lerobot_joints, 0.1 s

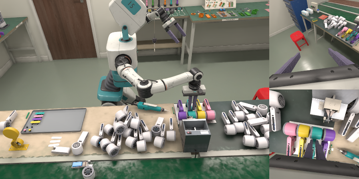R joints 100 67 -95 86 -87 94 -71, 475 -441 818, 1 0 -100, -100 0 -1, 13. L joints 108 50 -70 117 89 -78 39, 490 113 1045, 60 -39 -70, -54 -84 0, 128. Torso joints 202. Base. Camera 166 -1426 1752, -3 79 -61, 100 0 -6
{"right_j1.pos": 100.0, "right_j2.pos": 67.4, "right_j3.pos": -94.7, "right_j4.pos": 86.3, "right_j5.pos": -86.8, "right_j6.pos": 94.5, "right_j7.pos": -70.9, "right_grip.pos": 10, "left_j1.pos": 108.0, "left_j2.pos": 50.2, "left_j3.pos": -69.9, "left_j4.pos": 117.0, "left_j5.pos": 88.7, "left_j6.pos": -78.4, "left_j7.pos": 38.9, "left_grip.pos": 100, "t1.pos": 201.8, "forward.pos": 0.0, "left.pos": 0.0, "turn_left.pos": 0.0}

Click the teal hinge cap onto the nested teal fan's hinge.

{"right_j1.pos": 99.6, "right_j2.pos": 67.2, "right_j3.pos": -94.9, "right_j4.pos": 86.1, "right_j5.pos": -86.6, "right_j6.pos": 94.3, "right_j7.pos": -71.0, "right_grip.pos": 3, "left_j1.pos": 108.1, "left_j2.pos": 49.9, "left_j3.pos": -69.9, "left_j4.pos": 116.6, "left_j5.pos": 88.8, "left_j6.pos": -78.6, "left_j7.pos": 38.8, "left_grip.pos": 100, "t1.pos": 200.7, "forward.pos": -0.1, "left.pos": 0.0, "turn_left.pos": 0.0}
